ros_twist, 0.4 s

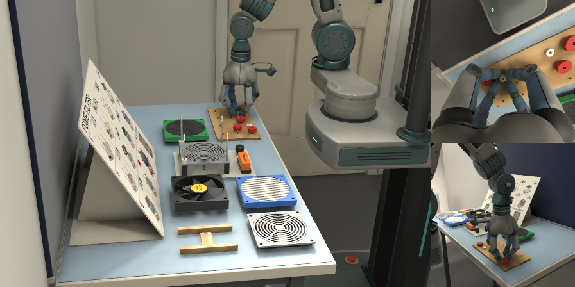R 342 -192 27, 0 0 -100, 93 37 0, 24, tips 0 -21 157, 22 0 158, 0 21 158, -21 0 157. Base. Camera 564 1417 696, -8 -90 -44, -100 9 1

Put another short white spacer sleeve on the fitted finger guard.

twist: {linear: {x: 0.001, y: 0.000, z: -0.008}, angular: {x: 0.00, y: 0.00, z: 0.00}}
gripper: {position: 0.023}
thumb: {thumb_x: 0.000, thumb_y: 0.005, thumb_z: 0.000}
index: {index_x: -0.005, index_y: 0.000, index_z: 0.000}
middle: {middle_x: 0.000, middle_y: -0.006, middle_z: -0.001}
ring: {ring_x: 0.006, ring_y: 0.000, ring_z: 0.000}
cmd_vel: {linear: {x: 0.000, y: 0.000}, angular: {z: 0.000}}
